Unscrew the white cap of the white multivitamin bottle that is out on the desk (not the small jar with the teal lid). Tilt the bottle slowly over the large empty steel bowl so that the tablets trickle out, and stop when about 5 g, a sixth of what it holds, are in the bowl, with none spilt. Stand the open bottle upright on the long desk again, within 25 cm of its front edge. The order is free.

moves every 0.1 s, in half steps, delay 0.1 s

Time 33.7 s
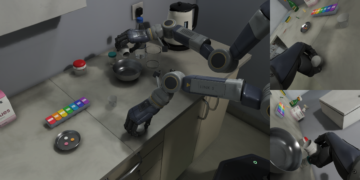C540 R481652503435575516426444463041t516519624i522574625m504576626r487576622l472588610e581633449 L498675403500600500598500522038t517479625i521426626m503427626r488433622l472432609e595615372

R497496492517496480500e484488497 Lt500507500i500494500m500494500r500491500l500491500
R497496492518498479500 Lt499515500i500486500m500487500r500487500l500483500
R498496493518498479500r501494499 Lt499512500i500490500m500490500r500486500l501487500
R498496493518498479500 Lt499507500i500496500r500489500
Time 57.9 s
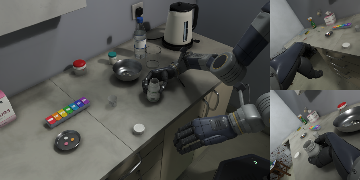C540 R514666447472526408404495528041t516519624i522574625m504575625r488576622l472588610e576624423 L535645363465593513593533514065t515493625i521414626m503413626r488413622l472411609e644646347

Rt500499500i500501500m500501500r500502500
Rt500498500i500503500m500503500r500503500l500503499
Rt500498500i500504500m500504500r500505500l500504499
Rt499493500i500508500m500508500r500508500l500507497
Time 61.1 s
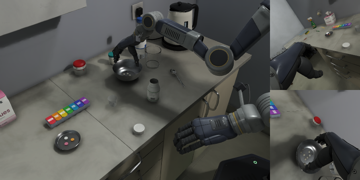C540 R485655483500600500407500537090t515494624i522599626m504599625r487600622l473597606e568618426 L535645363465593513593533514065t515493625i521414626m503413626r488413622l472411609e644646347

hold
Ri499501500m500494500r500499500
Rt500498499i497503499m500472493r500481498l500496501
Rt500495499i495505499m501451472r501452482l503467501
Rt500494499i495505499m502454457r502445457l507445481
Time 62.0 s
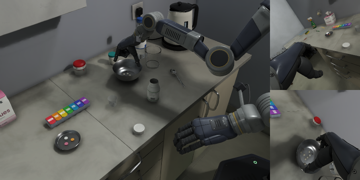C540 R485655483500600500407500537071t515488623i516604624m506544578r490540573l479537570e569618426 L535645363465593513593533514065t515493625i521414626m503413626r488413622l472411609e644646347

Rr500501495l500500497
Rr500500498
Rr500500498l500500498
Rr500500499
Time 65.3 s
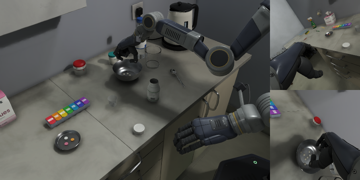C540 R485655483500600500407500537017t517524606i517569608m506544575r490540567l479539559e569618426 L535645363465593513593533514065t515493625i521414626m503413626r488413622l472411609e644646348

Rt500501499i501495498m500500498r500500498l500501499
Rt500499500i500498500m500500499r500500499l501500500
Rt499500500i500499500
Rt500507498i501492498m500500499r500500499l500500499
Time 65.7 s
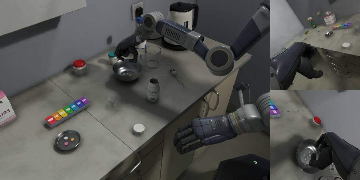C540 R485655483500600500407500537013t517526606i518565607m506544573r490540565l479539559e569618426 L535645363465593513593533514065t515493625i521414626m503413626r488413622l472411609e644646348

Rt500502500i500500501m500500501r500500501l500500501
Rl500500501
Ri499505501r500500501
hold
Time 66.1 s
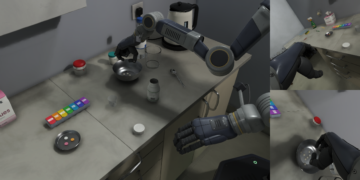C540 R485655483500600500407500537010t517529606i518564608m506544574r490540566l479539560e569618426 L535645363465593513593533514065t515493625i521414626m503413626r488413622l472411609e644646347

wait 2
R501500498
hold
R503504500
R503508500
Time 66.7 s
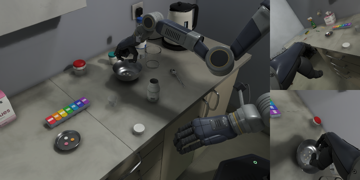C540 R485655482500600500407500537011t517528606i517566607m506544574r490540566l479539560e569618426 L535645363465593513593533514065t515493625i521414626m503413626r488413622l472411609e644646348

R503512500
R503516500
R503520500
R501522498
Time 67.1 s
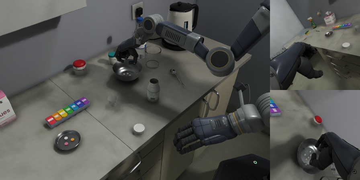C540 R485658483500600500407500537011t517528606i517566607m506544574r490540566l479539560e569619427 L535645363465593513593533514065t515493625i521414626m503413626r488413622l472411609e644646347

R501520498
R503520500
R503520500
R503522500
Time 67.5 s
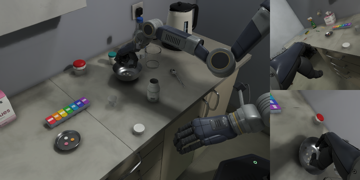C540 R485663483500600500407500537011t517528606i517566607m506544574r490540566l479539560e571621427 L535645363465593513593533514065t515493625i521414626m503413626r488413622l472411609e644646347

R501520498
R501516498500500500500
R501512498
R503508500
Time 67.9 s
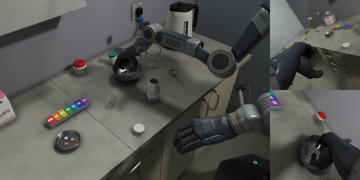C540 R485668483500600500407500537011t517528606i517566607m506544574r490540566l479539560e572622428 L535645363465593513593533514065t515493625i521414626m503413626r488413622l472411609e644646347

R503504500
hold
hold
hold
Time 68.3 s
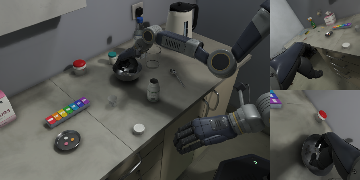C540 R485669483500600500407500537011t517528606i517566607m506544574r490540566l479539560e572623428 L535645363465593513593533514065t515493625i521414626m503413626r488413622l472411609e644646347

R501502498500496500500
R501506498500492500500
R503510500500486500500
R502514501500480500500e495498512
R502518501500476500500
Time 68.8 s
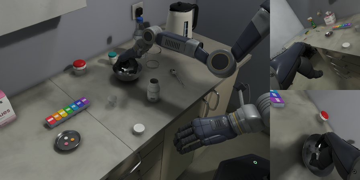C540 R485671482500600500405500531011t517528606i517566607m506544574r490540566l479539560e572623430 L535645363465593513593533514065t515493625i521414626m503413626r488413622l472411609e644646347

R500518500500476500500
R503520500500484500500
R501518498
R501514498
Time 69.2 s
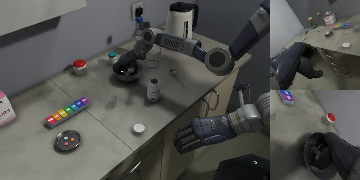C540 R485675483500600500401500516011t517528606i517566607m506544574r490540566l479539560e571623433 L535645363465593513593533514065t515493625i521414626m503413626r488413622l472411609e644646347

R501510498
R500506500
R500506500500498500500
R498508499
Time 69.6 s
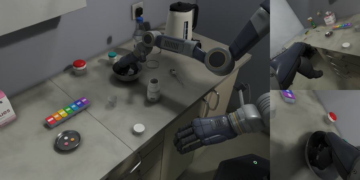C540 R485677483500600500401500516011t517529606i517566607m506544574r490540566l479539560e571624434 L535645363465593513593533514065t515493625i521414626m503413626r488413622l472411609e644646347

R500508497500500500500
Rt501499501i500500501
Rt501498501i500501501
hold
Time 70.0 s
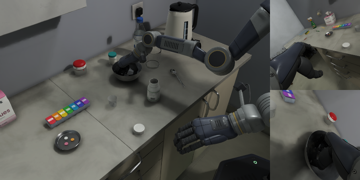C540 R484678483499600500401499515010t517529606i517565608m506544574r490540566l479539560e571624434 L535645363465593513593533514065t515493625i521414626m503413626r488413622l472411609e644646348

hold
hold
Rt502498501i500501500
Rt502497501
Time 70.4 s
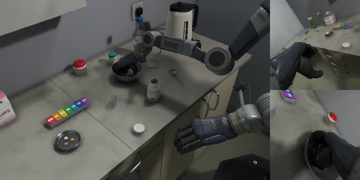C540 R484678483499600500401499515010t517529606i518565608m506544574r490540566l479539560e571624434 L535645363465593513593533514065t515493625i521414626m503413626r488413622l472411609e644646348

hold
Rt501497501
Ri499501499
hold
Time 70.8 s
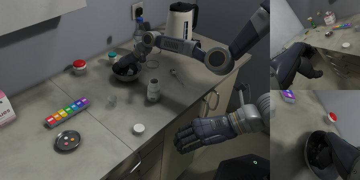C540 R484678483499600500401499515010t518529606i518565608m506544574r490540566l479539560e571624434 L535645363465593513593533514065t515493625i521414626m503413626r488413622l472411609e644646348

Rt501496501
Ri499502500
hold
hold
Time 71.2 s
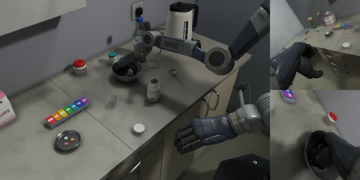C540 R484678483500600500401500515010t518529606i518564607m506544574r490540566l479539560e571624434 L535645363465593513593533514065t515493625i521414626m503413626r488413622l472411609e644646348

Ri499503500
Ri499503501
Rt501495502
Rt500501501i500496501
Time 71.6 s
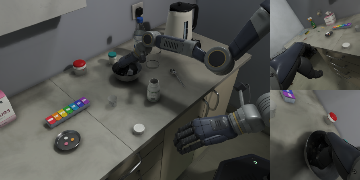C540 R484678483500600500401500515010t518529606i518565607m506544574r490540566l479539560e571623434 L535645363465593513593533514065t515493625i521414626m503413626r488413622l472411609e644646348

R503504497t500502500
Rt500503500i501495500
Rt500504500i501494500
Ri501495500
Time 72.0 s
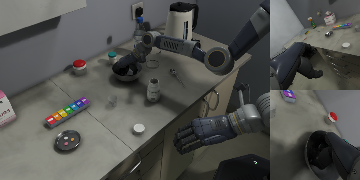C540 R484678483500600500401500515007t517531606i518561608m506544574r490540566l479539560e571624434 L535645363465593513593533514065t515493625i521414626m503413626r488413622l472411609e644646348

Ri500495500
Rt500502500i500495500
Rt500503500i500495500
Rt500503500i500495500
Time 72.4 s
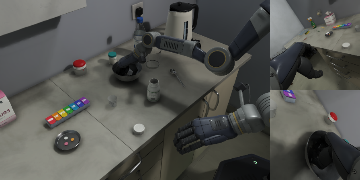C540 R484678483500600500401500515000t517534607i519556608m506544574r490540566l479539560e571624434 L535645363465593513593533514065t515493625i521414626m503413626r488413622l472411609e644646347

Rt500504499i501495499
Rt500504499i501495499
Rt500505499i501495498
Rt501502499i500498499
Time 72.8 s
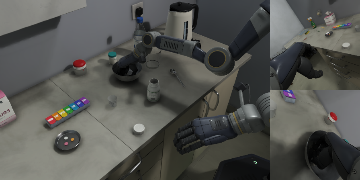C540 R484678483500600500401500515000t517536607i519552608m506543574r490540566l479539560e571624434 L535645363465593513593533514065t515493625i521414626m503413626r488413622l472411609e644646347

Rt501505498i500496498m500500497r500500497l500500498
Rt501504498l501500497
Rm500500497r500500497
Rt501504498m500500497r500500497l501501497
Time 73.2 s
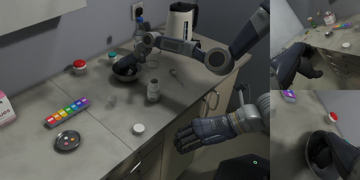C540 R484678483500600500401500515000t517539606i519549607m506544572r490540564l479539558e571624434 L535645363465593513593533514065t515493625i521414626m503413626r488413622l472411609e644646347

Rm500500497r500500497
Rm500500497r500500497l500500498
R501496498l500500499
R501494498t501500499i500503499m500500501r500500501l500500501
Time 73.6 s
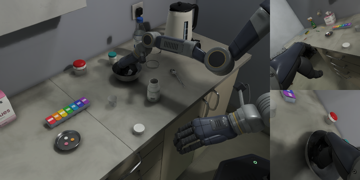C540 R484678483500600500401500515000t517539606i519549607m506544569r490540561l479540555e571624434 L535645363465593513593533514065t515493625i521414626m503413626r488413622l472411609e644646347

R503490500t500494501i499510500m500501503r500500502l500500504
R503482500t500492501i498513501m500501504r500501505
R503476503m500501503l500500504
R503474505t500496500m500500502r500500502l500500502
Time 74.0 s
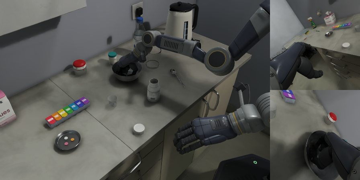C540 R484677483500600500401500515002t518534607i519558607m506544571r490540563l479539558e571624434 L535645363465593513593533514065t515493625i521414626m503413626r488413622l472411609e644646347

R503474508i500502500m500500502r500500501
R502476510
R502480510m500499501
R503486508m500499501
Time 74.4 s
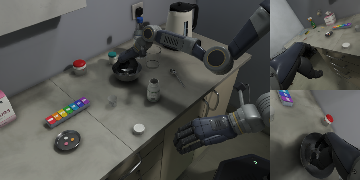C540 R484672484500600500401500515009t517531607i518563608m506545573r490540565l479539560e570622434 L535645363465593513593533514065t515493625i521414626m503413626r488413622l472411609e644646347

R503490503
R503494500
hold
hold
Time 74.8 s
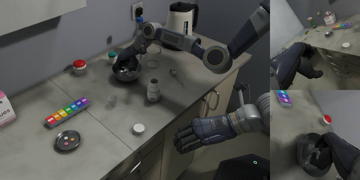C540 R485670486500600500401500515008t517530607i518563608m506544574r490540565l479539560e570622435 L535645363465593513593533514065t515493625i521414626m503413626r488413622l472411609e644646347

R501502498500504500500
R500506497500508500500
R500510497500516500500
R500512497500522500500
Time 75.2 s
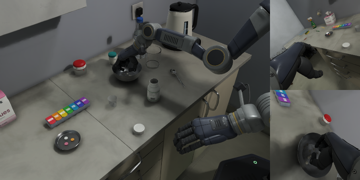C540 R484670485500600500402500518008t517530607i518563608m506544574r490540565l479539560e570622434 L535645363465593513593533514065t515493625i521414626m503413626r488413622l472411609e644646347

R500514497500526500500e502498483
R498516496502526501500e502496483
R498520496502518501500
R501522498500510500500
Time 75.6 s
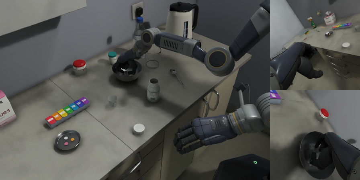C540 R484674485500600500407500536008t517530607i518563608m506544574r490540565l479539560e571622431 L535645363465593513593533514065t515493625i521414626m503413626r488413622l472411609e644646348

R502518501
R503512500
R503506500
R501506498
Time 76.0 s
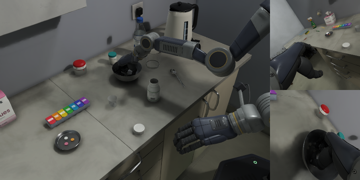C540 R484678485500600500408500540008t517530607i518563608m506544574r490540566l479539560e571623431 L535645363465593513593533514065t515493625i521414626m503413626r488413622l472411609e644646347

hold
R504506498
hold
hold
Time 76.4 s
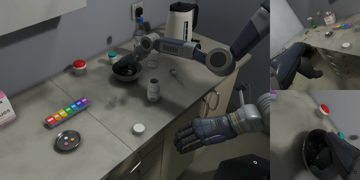C540 R484679485499600500408499540008t517530606i518563607m506544574r490540565l479539560e571623431 L535645363465593513593533514065t515493625i521414626m503413626r488413622l472411609e644646347

Ri499501501
hold
hold
hold
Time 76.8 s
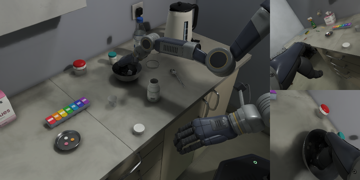C540 R484679485499600500408499540008t517531606i518563607m506544574r490540566l479539560e571623431 L535645363465593513593533514065t515493625i521414626m503413626r488413622l472411609e644646347

hold
Rt500499500
hold
Ri499502501
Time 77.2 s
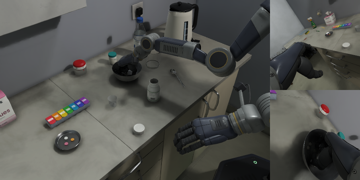C540 R484679485499600500408499540008t517530606i518563607m506544574r490540566l479539560e571623431 L535645363465593513593533514065t515493625i521414626m503413626r488413622l472411609e644646347

R503504500502500501500t500504500i500496501
R504502498502500504500
R504500498502500504500
Rt500503500i500497500
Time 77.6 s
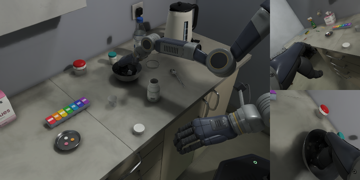C540 R483679485498600501408497540005t517533606i518561608m506544574r490540566l479539560e572623431 L535645363465593513593533514065t515493625i521414626m503413626r488413622l472411609e644646347

hold
hold
Rt500499500i500498500m500500499l500500499
Rt500500499i500497499m500500497r500500497l500500497
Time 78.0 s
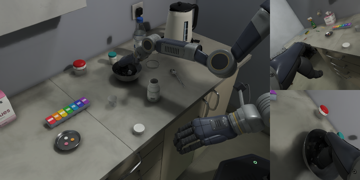C540 R484679485497600501408497540000t517536606i518558607m506544574r490540566l479539560e573624431 L535645363465593513593533514065t515493625i521414626m503413626r488413622l472411609e644646347

hold
Rt500501499i500497499m500500497
Rt500502500m500500497r500500497l501501498
Rt500501501i499502501m500500502r500500502l500500502
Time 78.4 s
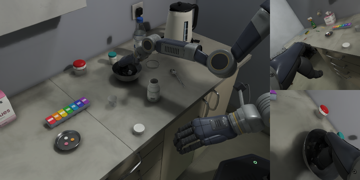C540 R484679485497600501408497540000t517535605i519556607m507544571r491540563l478539557e573624431 L535645363465593513593533514065t515493625i521414626m503413626r488413622l472411609e644646347

Rt500501502i499503502m500499503l501499503
R501498498502500501500i499503502r500500502l500499503
Ri499502501m500500502r500500502
Ri500502501
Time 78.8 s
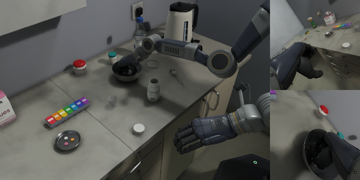C540 R484678485497600501408496540000t517536606i518557608m507543573r491540564l479539559e573624430 L535645363465593513593533514065t515493625i521414626m503413626r488413622l472411609e644646347

hold
hold
hold
hold
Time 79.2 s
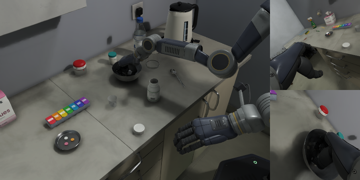C540 R484678485496600502408496540000t517537607i519559608m507543574r491540566l479539559e573624430 L535645363465593513593533514065t515493625i521414626m503413626r488413622l472411609e644646347

R502498501t501500500
R501496498
R501490498i499500500
R501486498
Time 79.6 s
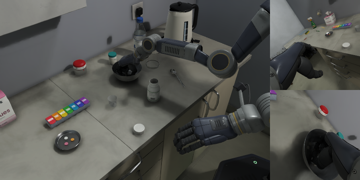C540 R484678485497600502408496540000t518536607i519559608m507543574r491540566l479539559e573624430 L535645363465593513593533514065t515493625i521414626m503413626r488413622l472411609e644646347

R502480501i500499500
R503478500500500500500t499500500
R501480498
R501482498i500499499
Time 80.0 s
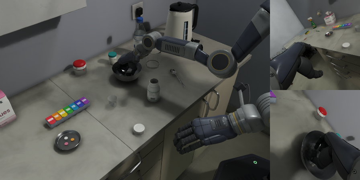C540 R484675485497600502408496540000t518537607i518558609m507543574r491540566l479539559e573624430 L535645363465593513593533514065t515493625i521414626m503413626r488413622l472411609e644646347

R500484500
R501488498
R503492500
hold
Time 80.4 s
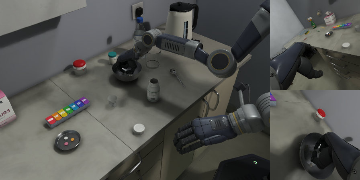C540 R483672485497600501408496540000t517537607i518558608m507543574r491540566l479539559e572623429 L535645363465593513593533514065t515493625i521414626m503413626r488413622l472411609e644646347

hold
hold
Rt500494500i499506500
hold
hold
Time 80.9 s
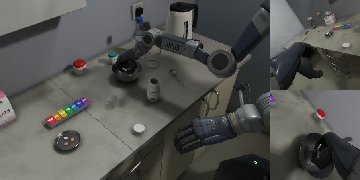C540 R484672485497600501408496540003t517534607i518561608m507543574r491540566l479539559e572623429 L535645363465593513593533514065t515493625i521414626m503413626r488413622l472411609e644646347

hold
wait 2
R503500500
R503504500
R501510498
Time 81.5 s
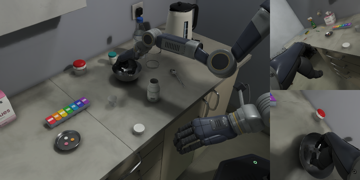C540 R484672485497600502408496540008t517531607i518564608m507543574r491540566l479539559e572623429 L535645363465593513593533514065t515493625i521414626m503413626r488413622l472411609e644646347

R501518498
R504522498
R504520498
R503516500
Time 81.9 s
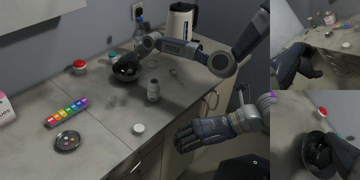C540 R484676485497600502408496540008t517531607i518564608m507543574r491540566l479539559e573624430 L535645363465593513593533514065t515493625i521414626m503413626r488413622l472411609e644646347

R503512500
R503506500
R501504498
R501506498
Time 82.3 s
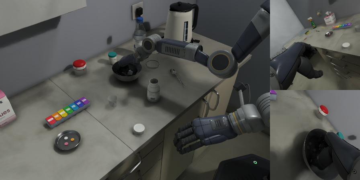C540 R484678485497600502408496540008t517531606i518564608m507543574r491540566l479539559e573624431 L535645363465593513593533514065t515493625i521414626m503413626r488413622l472411609e644646347

Rt501499500
hold
R504504498
R504504498
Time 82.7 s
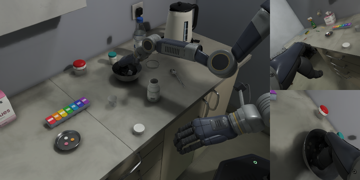C540 R484679485497600502408496540007t517531606i518563607m507543574r491540566l479539559e573624431 L535645363465593513593533514065t515493625i521414626m503413626r488413622l472411609e644646347

Rt501498501
hold
Rt501498502
hold
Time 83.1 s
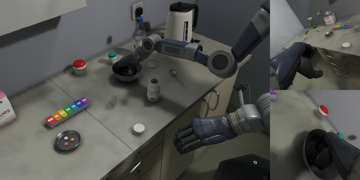C540 R484679485497600502408496540008t517531606i518563607m507543574r491540566l479539559e573624431 L535645363465593513593533514065t515493625i521414626m503413626r488413622l472411609e644646347

hold
Rt500504501i500495501
Ri501495500
Rt500504500i501495500
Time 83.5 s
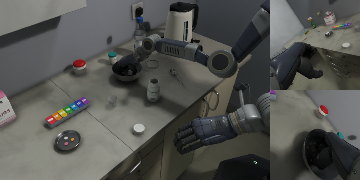C540 R484678485496600502408496540005t517532606i518561608m507543574r491540566l479539559e573624431 L535645363465593513593533514065t515493625i521414626m503413626r488413622l472411609e644646347

Ri501495500
Ri500495500
Rt500501500i500495500
Rt500502500i500496500
